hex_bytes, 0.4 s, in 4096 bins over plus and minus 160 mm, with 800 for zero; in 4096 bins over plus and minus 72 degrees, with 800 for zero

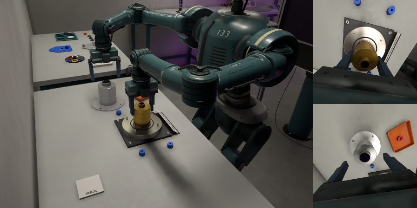R -214 456 1003, 0 100 -1, 91 0 41, 104. L -44 501 798, 0 100 0, 91 -1 40, 67. Base. Camera 593, 1 51 86, 100 -2 0

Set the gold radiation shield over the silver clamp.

8008008008008008000D280080685B8008008007BC800800800
